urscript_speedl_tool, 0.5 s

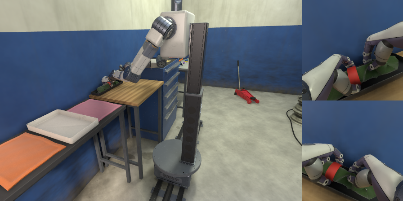R -395 456 1482, -35 90 -27, -90 -24 36, 0, tips 17 39 124, 24 54 126, 6 53 126, -10 42 58, -21 41 53. L -419 467 1423, -15 87 46, 87 34 -36, 51, tips 14 -11 125, 24 -78 126, 5 -78 126, -10 -43 56, -22 -42 51. Base. Camera 1343, -1 41 91, 100 3 0

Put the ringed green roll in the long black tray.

speedl(in_tool([0.009, 0.005, -0.018, 0.00, 0.00, 0.00]), a=5) # right
rq_move(224) # right
set_thumb([-0.002, -0.031, 0.004]) # right
set_index([0.002, 0.030, 0.003]) # right
set_middle([0.003, 0.031, 0.004]) # right
set_ring([0.000, -0.001, 0.006]) # right
set_little([0.001, -0.004, 0.009]) # right
speedl(in_tool([-0.001, -0.002, 0.000, 0.00, 0.00, 0.00]), a=5) # left
rq_move(156) # left
set_thumb([-0.004, 0.052, 0.016]) # left
set_index([0.003, -0.034, 0.008]) # left
set_middle([0.002, -0.036, 0.010]) # left
set_ring([0.000, 0.003, 0.012]) # left
set_little([0.001, 0.001, 0.005]) # left
set_base([0.000, 0.000, 0.000])
